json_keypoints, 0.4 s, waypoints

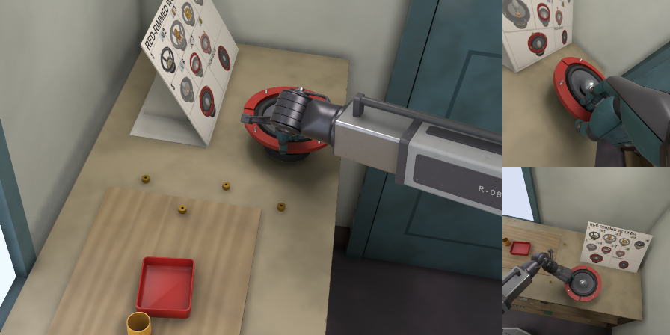R 655 -220 110, 1 -9 -100, 19 -98 9, 29, tips 15 26 122, 24 70 123, 6 70 123, -9 31 78, -18 32 70. Base. Camera 383 818 1059, 23 -68 -70, -92 -37 7
{"arm": {"points": [654.0, -209.3, 229.2, 650.8, -196.4, 107.5, 660.0, -244.3, 112.0], "thumb": [14.9, 25.7, 122.0], "index": [24.2, 69.7, 122.9], "middle": [5.8, 69.7, 123.3], "ring": [-8.8, 31.2, 78.4], "little": [-18.4, 32.0, 70.2]}, "base": [0.0, 0.0, 0.000]}

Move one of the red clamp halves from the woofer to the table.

{"arm": {"points": [653.2, -207.4, 221.2, 650.1, -194.9, 99.5, 659.2, -242.2, 104.0], "thumb": [15.0, 25.8, 121.9], "index": [24.2, 69.8, 122.9], "middle": [5.8, 69.8, 123.3], "ring": [-9.0, 30.9, 77.5], "little": [-17.6, 31.8, 70.5]}, "base": [-0.2, 0.0, 0.000]}
